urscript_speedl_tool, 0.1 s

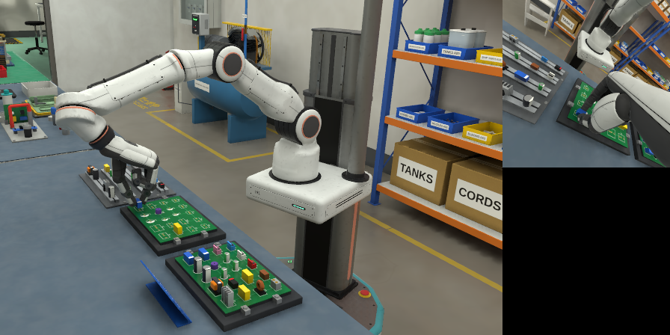R -285 550 1233, 2 100 2, 88 -3 48, 0, tips 23 53 176, 24 81 178, 9 64 89, -14 61 80, -31 59 72. Base. Camera 605, 1 35 94, 100 -3 0

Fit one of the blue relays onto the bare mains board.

speedl(in_tool([0.001, 0.002, 0.014, 0.00, 0.00, 0.00]), a=5)
rq_move(255)
set_thumb([0.000, 0.000, 0.000])
set_index([0.000, 0.000, 0.000])
set_middle([0.000, 0.000, 0.000])
set_ring([0.000, 0.000, 0.000])
set_little([0.000, 0.000, 0.000])
set_base([0.000, 0.000, 0.00])
